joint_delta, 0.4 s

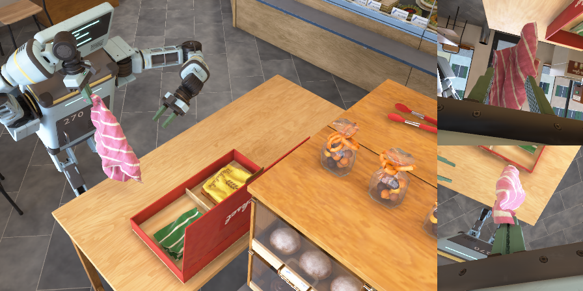R joints 166 19 -99 74 -46 104 22, 432 -85 553, 10 10 -99, 61 -79 -2, 2. L joints 100 71 -71 117 138 -56 -57, 424 181 290, 1 -88 -47, 100 1 0, 50. Torso joints 434. Base. Camera 1583 -533 1433, -54 48 -69, 68 73 -2

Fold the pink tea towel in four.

R501491507497488511632498 L501501501501501499501500
